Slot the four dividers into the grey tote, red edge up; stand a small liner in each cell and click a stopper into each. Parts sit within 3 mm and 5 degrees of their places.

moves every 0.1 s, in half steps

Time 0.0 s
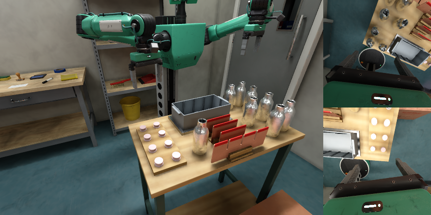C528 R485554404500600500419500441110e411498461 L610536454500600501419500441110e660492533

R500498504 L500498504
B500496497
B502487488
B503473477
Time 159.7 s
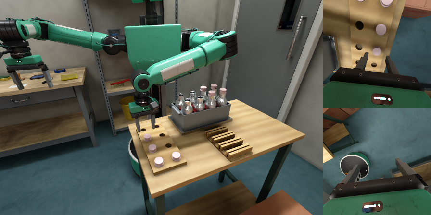C528 R364554404500600499401500489110e329498491 L480599384500600500406500465052e564520419

L503514501
hold
hold
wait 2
L501508502
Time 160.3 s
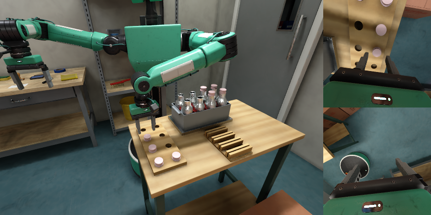C528 R364554405500600499401500489110e329498492 L480601384500600500406500465052e564522419

L501520502
L503536503
L503544501
L503536501
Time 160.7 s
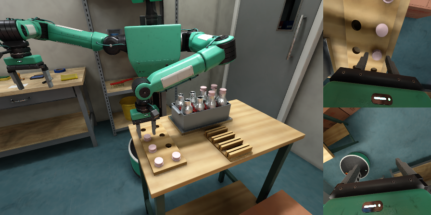C528 R364554405500600499401500489110e329498491 L480608384500600500406500465052e563526419

L501524502
hold
L502502504
L503498503500500500460
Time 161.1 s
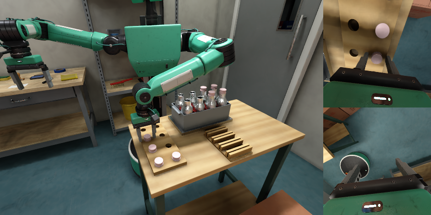C528 R364554405500600499401500489110e329498491 L480611384500600500406500465052e563528419

L503498501500500500460
L501498502500500500460
L501498502500500500490
L501498502500500500490
L501498502500500500490
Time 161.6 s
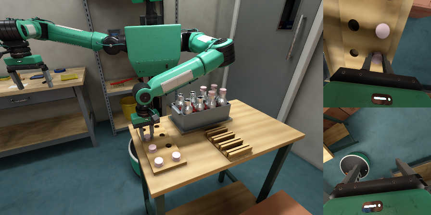C528 R364554405500600499401500489110e329498491 L480611384500600500406500465030e563528419

hold
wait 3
L501482502
L502460504
L503430503
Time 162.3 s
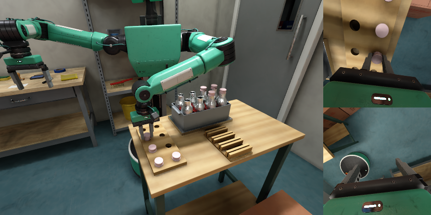C528 R364554404500600499401500489110e329498491 L480607384500600500406500465030e563526419

L506406504
L514392511e519434507
L523390522e529434511
L540398534e548440518
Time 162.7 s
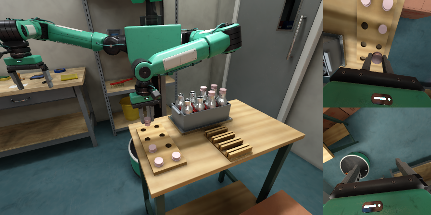C528 R364554405500600499401500489110e329498492 L483586386500600500406500465030e568513421

L555414547
L572436561
L583454570
L589474573
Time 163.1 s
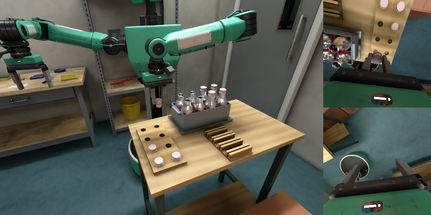C528 R364554405500600499401500489110e329498491 L497572398500600500406500465030e585503427

L588486576
L589492578
L591492577e590496557
L591492577e589494564
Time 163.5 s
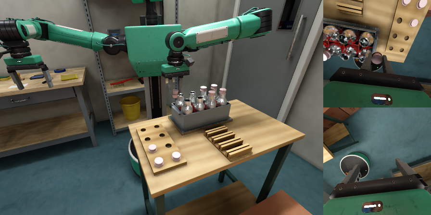C528 R364554405500600500401500489110e329498491 L516569414500600500406500465030e605502439

L590492575e586498571
L582494568e576506569
L570494560e564510563
L551496543e547504549
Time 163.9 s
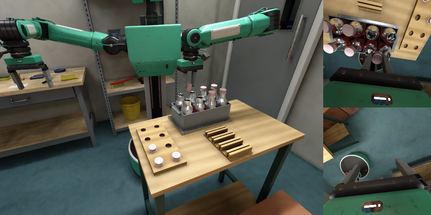C528 R364554405500600499401500489110e329498491 L533567428500600500406500465030e622502453

L530498528
L513500514
hold
hold
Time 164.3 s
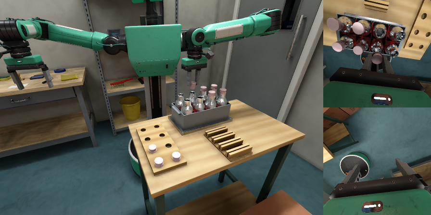C528 R364554405500600500401500489110e329498491 L537567431500600500406500465030e626502457

hold
hold
L503512501
L504524500
L504532500
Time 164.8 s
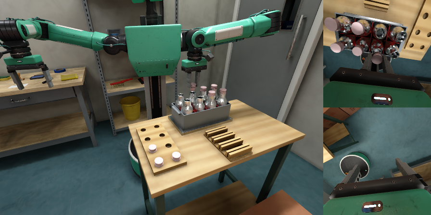C528 R364554405500600499401500489110e329498491 L537570431500600500406500465030e626504457

L503532501
L502534504
L502532504
L501526502
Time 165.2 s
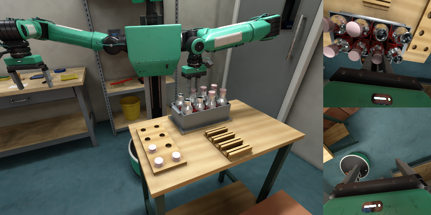C528 R364554405500600499401500489110e329498491 L537576431500600500406500465030e626507456

L503528501
L503530501
L503528501501500502500
L503516503
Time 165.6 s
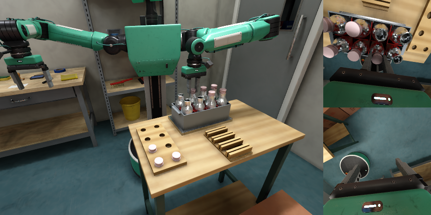C528 R364554405500600499401500489110e329498491 L537577431500600500406500465030e626508456

L503504503
L503502503e497496499
L502502504
hold
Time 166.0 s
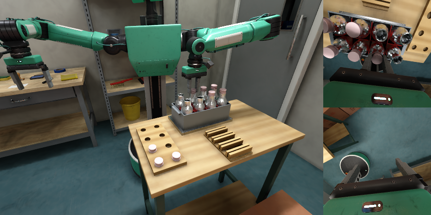C528 R364554405500600500401500489110e329498491 L537576430500600500406500465030e626507456

hold
L502502504500500500522
hold
L501500502
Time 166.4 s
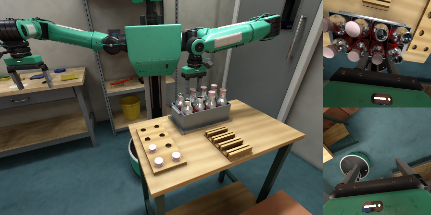C528 R364554405500600499401500489110e329498491 L537577431500600500406500465052e626507456

hold
L501494502
L503482501
L502468499
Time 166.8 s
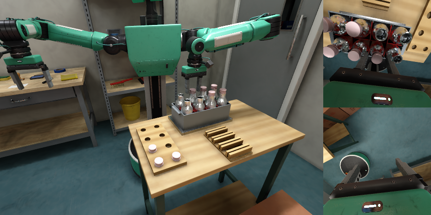C528 R364554405500600499401500489110e329498491 L537575431500600500406500465052e626507456

L496456486
L489452466
L478470433e464482466
L469498409e452494449
